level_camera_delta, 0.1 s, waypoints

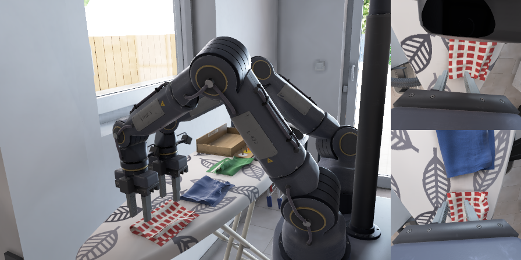R -96 431 891, 0 100 0, 82 0 -57, 39. L -165 433 789, 1 100 0, 82 -1 -57, 39. Base. Camera 1399, -1 26 96, 100 5 0

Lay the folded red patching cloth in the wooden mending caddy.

R491519507500499501497 L494518506500498500496 B500501500
